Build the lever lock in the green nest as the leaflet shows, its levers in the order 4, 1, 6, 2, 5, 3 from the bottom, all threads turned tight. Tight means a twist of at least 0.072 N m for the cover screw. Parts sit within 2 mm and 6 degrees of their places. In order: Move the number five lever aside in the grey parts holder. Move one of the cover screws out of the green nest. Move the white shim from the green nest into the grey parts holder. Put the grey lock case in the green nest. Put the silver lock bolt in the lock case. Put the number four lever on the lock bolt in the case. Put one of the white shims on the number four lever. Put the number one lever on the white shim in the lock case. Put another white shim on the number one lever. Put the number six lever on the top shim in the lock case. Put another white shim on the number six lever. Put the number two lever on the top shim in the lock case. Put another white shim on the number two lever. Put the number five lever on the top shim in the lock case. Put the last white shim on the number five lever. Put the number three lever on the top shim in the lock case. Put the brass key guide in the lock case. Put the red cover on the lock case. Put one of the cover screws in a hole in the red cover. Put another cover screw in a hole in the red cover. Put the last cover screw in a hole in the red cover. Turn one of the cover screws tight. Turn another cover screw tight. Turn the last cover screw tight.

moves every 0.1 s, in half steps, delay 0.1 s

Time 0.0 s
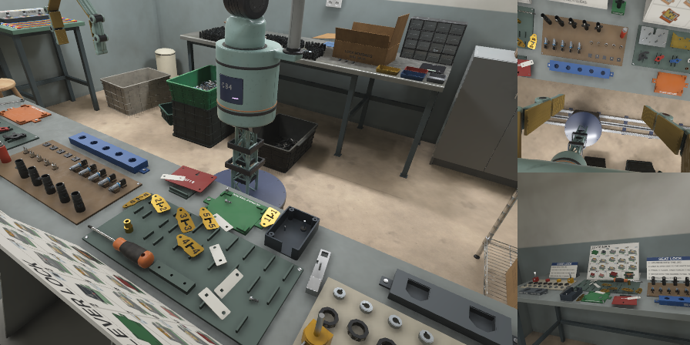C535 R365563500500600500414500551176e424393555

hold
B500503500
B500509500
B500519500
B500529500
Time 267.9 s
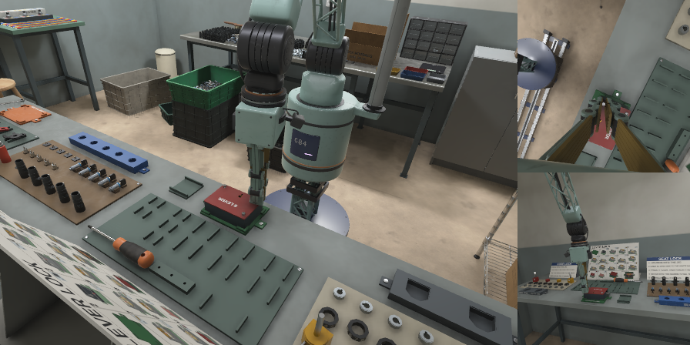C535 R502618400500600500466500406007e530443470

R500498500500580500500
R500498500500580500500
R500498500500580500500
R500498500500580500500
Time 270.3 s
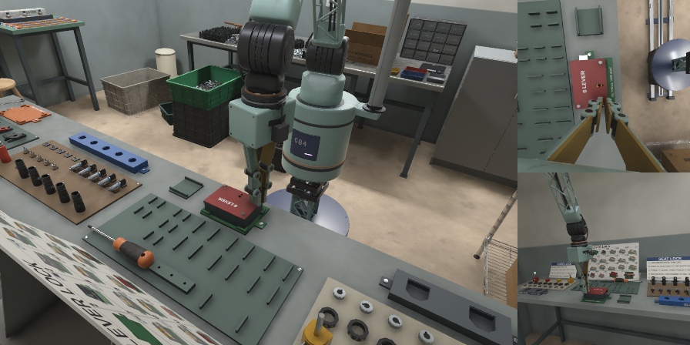C535 R502618400500600500579500561007e529443470

R500498500500580500500
R500498500500580500500
R500498500500580500500
R500498500500570500500
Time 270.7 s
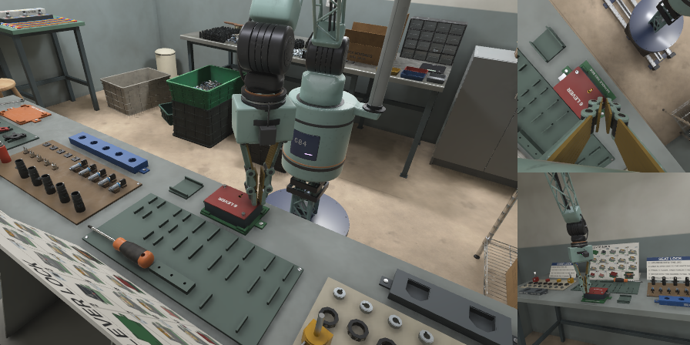C535 R502618400500600500600500505007e530443470

R500498500500540500500
hold
hold
R500498500500466500510
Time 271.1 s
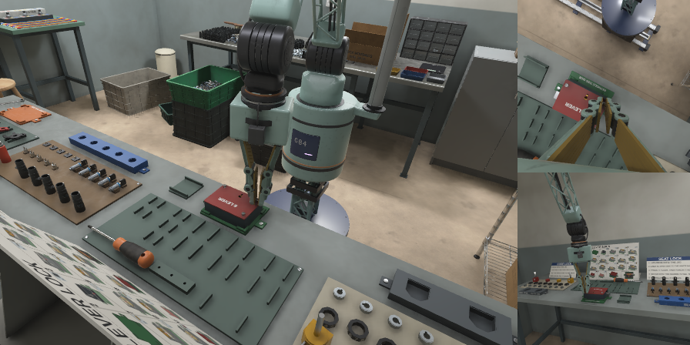C535 R502618400500600500598500480007e530443470

R500498500500432500507
R500498500500420500500
R500500500500418500500
R500500500500420500500
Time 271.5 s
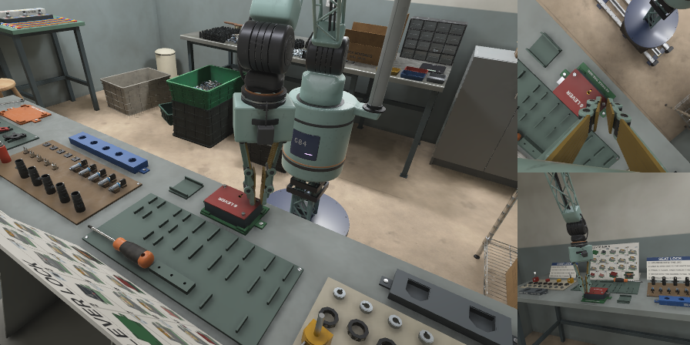C535 R502618400500600500598500519015e530443470

R500500500500420500500
R500500500500420500500
R500500500500420500500
R500498500500420500500
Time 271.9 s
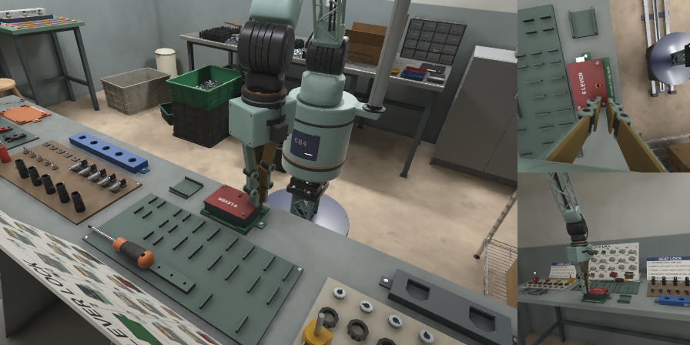C535 R502618400500600500564500577015e530443470

R500498500500420500500
R500500500500420500500
R500500500500420500500
R500500500500420500500
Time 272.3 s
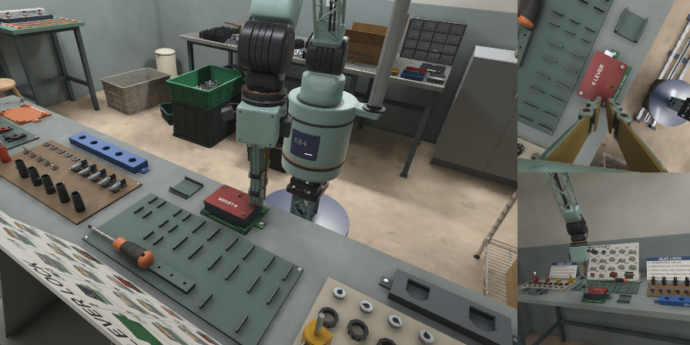C535 R502617400500600500508500600015e530442471

R500500500500420500500
R500500500500420500500
R500500500500420500500
R500500500500420500500
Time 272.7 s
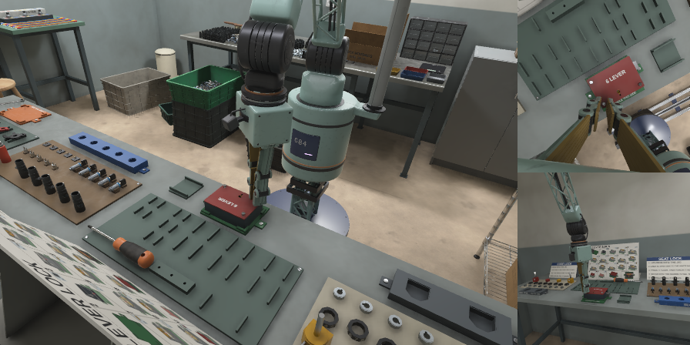C535 R502617400500600500450500587015e530442471

R500500500500420500500
R500500500500420500500
R500500500500420500500
R500500500500420500500
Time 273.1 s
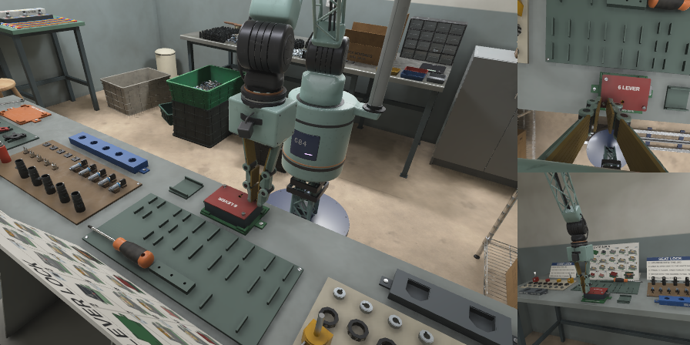C535 R502617400500600500410500543015e530442471

R500500500500420500500
R500500500500420502500
R500500500500420502500
R500500500500420500500
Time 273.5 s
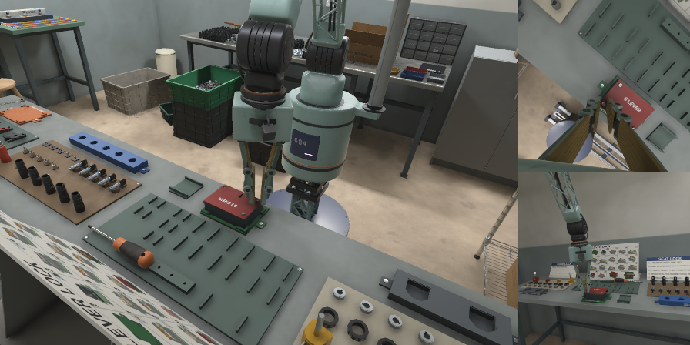C535 R502617400500600500401500484015e530442471

R500500500500420500500
R500500500500420500500
R500500500500420500500
R500500500500420500500
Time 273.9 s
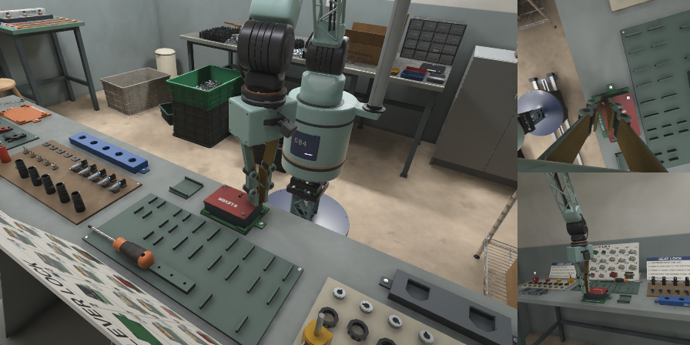C535 R502617400500600500428500430015e530442471

R500500500500420500500
R500500500500420500500
R500502500500420500500
R500500500500420500500
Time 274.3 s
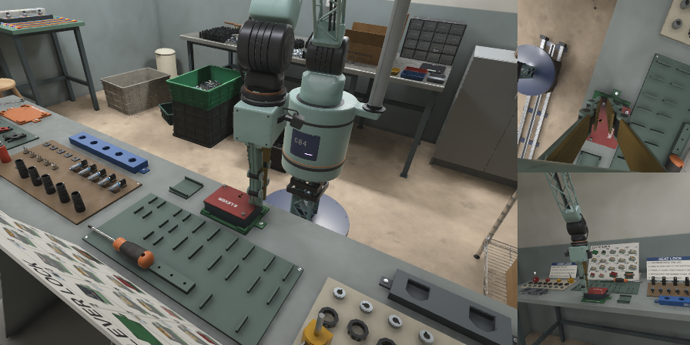C535 R502617400500600500481500402015e530443470

R500500500500420500500
R500500500500420500500
R500500500500420500500
R500500500500420500500
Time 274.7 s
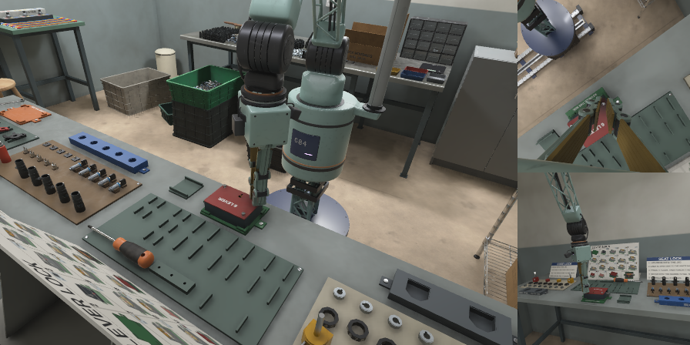C535 R502618400500600500533500406015e530443470

R500502500500420500500
R500502500500426500485
R500502500500476500500
R500502500500538500500
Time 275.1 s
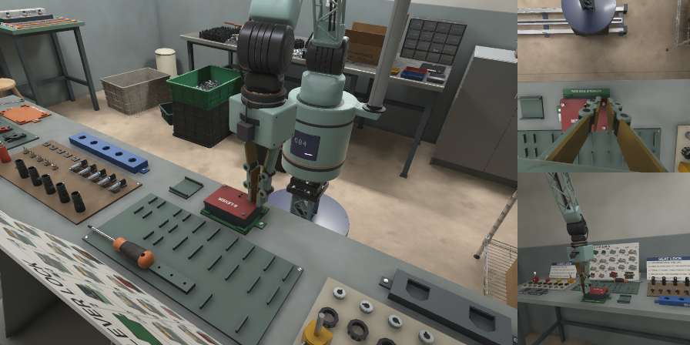C535 R502618400500600500580500440015e530443470

R500502500500572500500
R500500500500582500500
R500500500500582500500
R500500500500580500500
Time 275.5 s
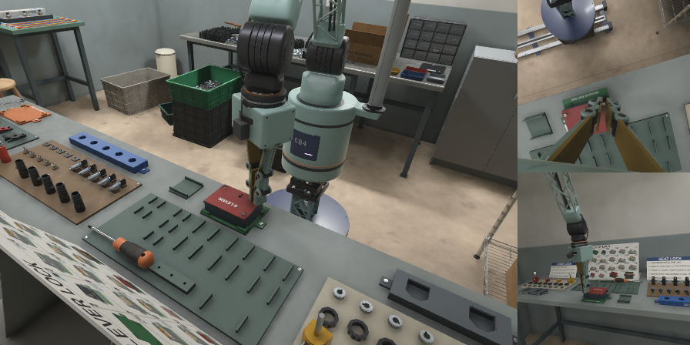C535 R502618400500600500549500413007e529443470

R500500500500580500500
R500500500500582500500
R500500500500580500500
R500500500500578500500
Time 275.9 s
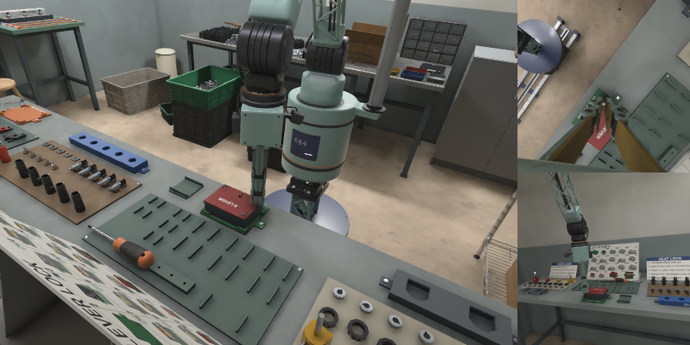C535 R502618400500600500483500402007e529443470

R500500500500580502500
R500500500500580500500
R500500500500580500500
R500500500500580498500
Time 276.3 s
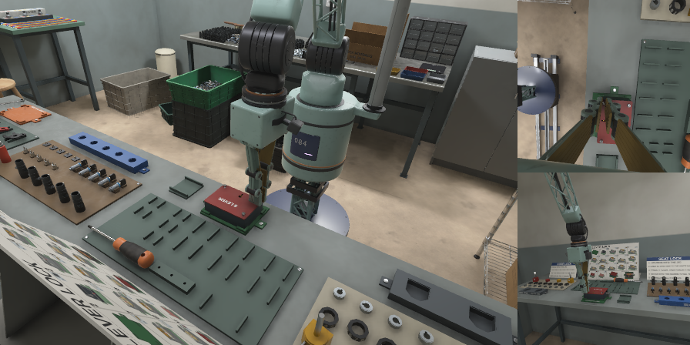C535 R502618400500600500436500424007e530443470

R500500500500580500500
R500500500500580500500
R500500500500580500500
R500500500500580500500
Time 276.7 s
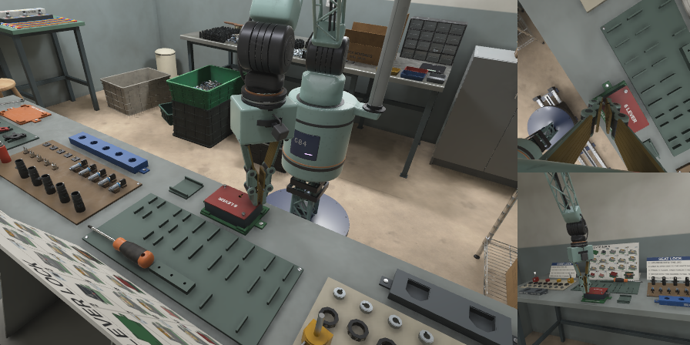C535 R502618400500600500403500474007e530443470

R500500500500580500500
R500500500500580500500
R500500500500580500500
R500500500500580500500
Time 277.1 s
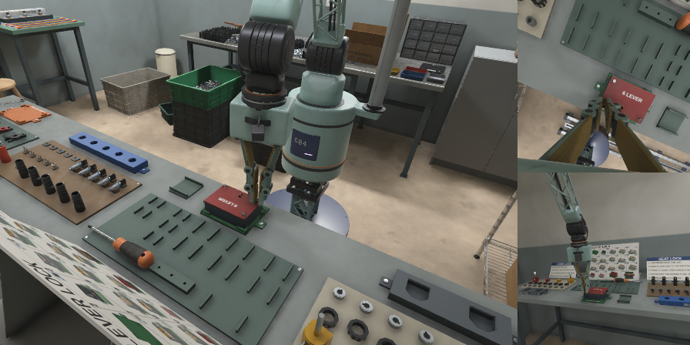C535 R502618400500600500409500540007e530443470

R500500500500580500500
R500500500500580500500
R500500500500580500500
R500500500500580500500
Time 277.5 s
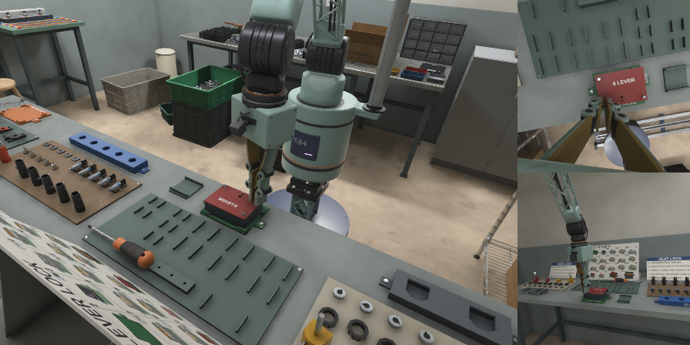C535 R502618400500600500448500585007e530443470

R500500500500580500500
R500500500500580500500
R500500500498580500500
R500500500500580500500
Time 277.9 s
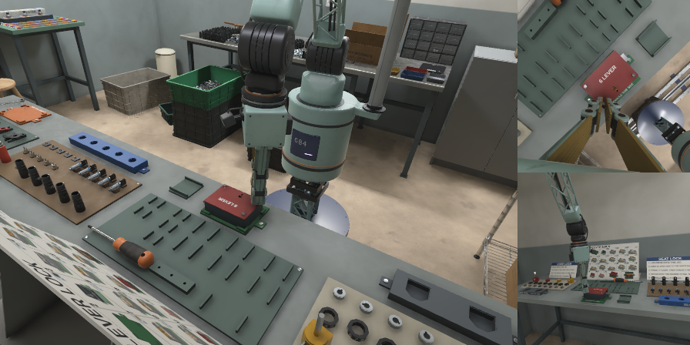C535 R502618400500600500506500600007e530443470

R500500500500580500500
R500500500500580500500
R500500500498580500500
R500500500500580500500
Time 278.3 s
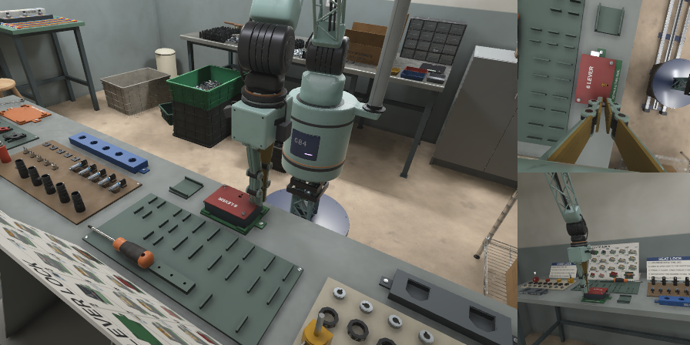C535 R502618400500600500562500579007e530443470

R500500500500580500500
R500500500500580500500
R500500500500580500500
R500500500500580500500
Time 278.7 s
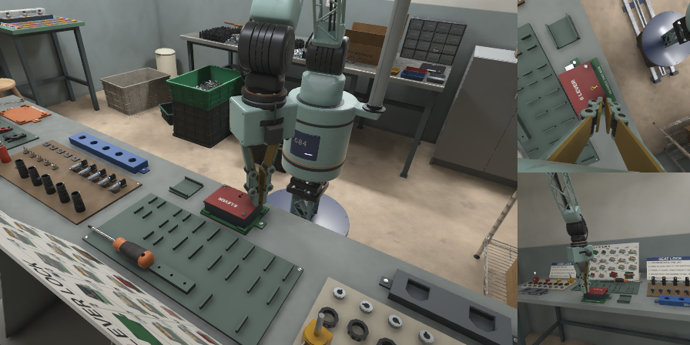C535 R502618400500600500595500530007e530443470

R500500500500580500500
R500500500500560500500
R500500500500528500500
hold
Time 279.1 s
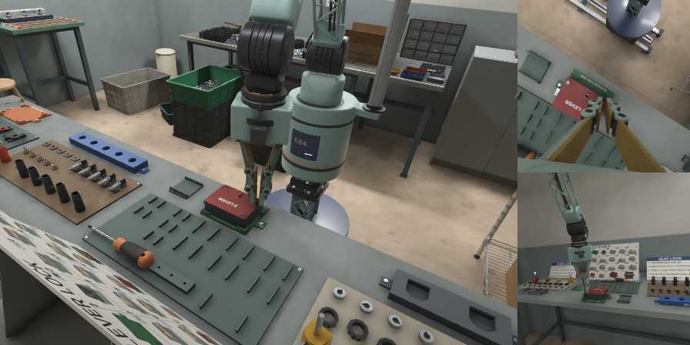C535 R502618400500600500598500481007e530443470

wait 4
R500502500
hold
hold
R500502500500464500510
R500500500500430500507
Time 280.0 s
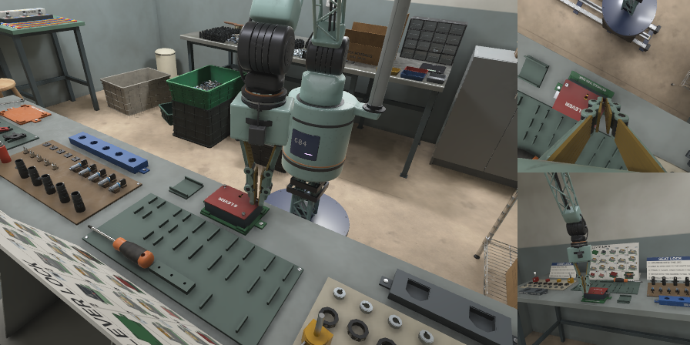C535 R502618400500600500599500483007e530443470

R500500500500418500500
R500500500500416500500
R500502500500416500500
R500502500500418500500
